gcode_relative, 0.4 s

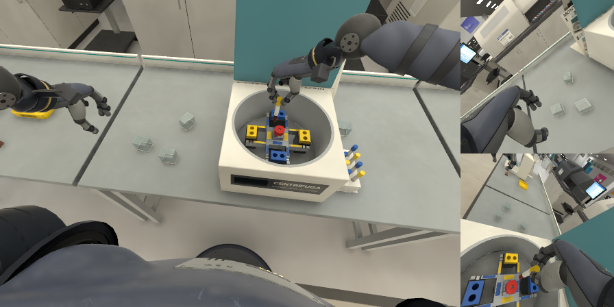R 558 -36 276, -1 0 -100, 41 91 -1, 7, tips 15 37 123, 23 59 125, 6 59 124, -10 42 56, -22 42 51. L 380 420 279, 0 0 -100, -99 -15 0, 44, tips 15 -17 124, 24 -76 126, 7 -76 125, -10 -40 66, -21 -39 59. Base. Camera 117 14 666, 51 11 -85, 21 -98 0

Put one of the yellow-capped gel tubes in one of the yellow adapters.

T1 G91 G1 X-6.9 Y55.1 Z-22.7 A0.0 B0.0 C0.0 S0.0
T2 G91 G1 X0.0 Y0.0 Z0.0 A0.0 B0.0 C0.0 S43.4
